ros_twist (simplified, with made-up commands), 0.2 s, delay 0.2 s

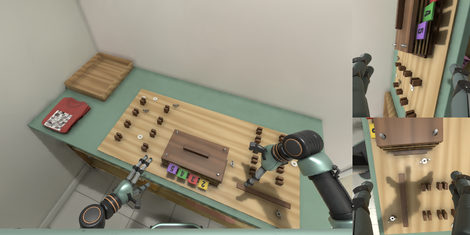R 363 -288 991, 11 22 -97, 92 -40 1, 126, tips 0 -75 146, 12 73 147, -12 73 147. L 346 118 946, 73 -57 -38, -41 8 -91, 126, tips 0 75 146, 12 -73 147, -12 -73 147. Base. Head 0 54. Camera 124 1 1641, 58 0 -81, 0 -100 0

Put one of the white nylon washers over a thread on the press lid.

right_twist: {linear: {x: 0.022, y: -0.097, z: -0.039}, angular: {x: -0.05, y: 0.04, z: -0.18}}
right_gripper: {position: 0.098}
right_thumb: {thumb_x: 0.000, thumb_y: 0.024, thumb_z: -0.003}
right_index: {index_x: 0.000, index_y: -0.042, index_z: -0.003}
right_middle: {middle_x: 0.000, middle_y: -0.039, middle_z: -0.003}
left_twist: {linear: {x: 0.000, y: -0.002, z: 0.000}, angular: {x: 0.00, y: 0.00, z: 0.00}}
left_gripper: {position: 0.097}
left_thumb: {thumb_x: 0.000, thumb_y: -0.024, thumb_z: 0.002}
left_index: {index_x: 0.000, index_y: 0.041, index_z: 0.002}
left_middle: {middle_x: 0.000, middle_y: 0.040, middle_z: 0.002}
cmd_vel: {linear: {x: 0.000, y: 0.000}, angular: {z: 0.00}}
head: {pan: 0.00, tilt: 0.00}
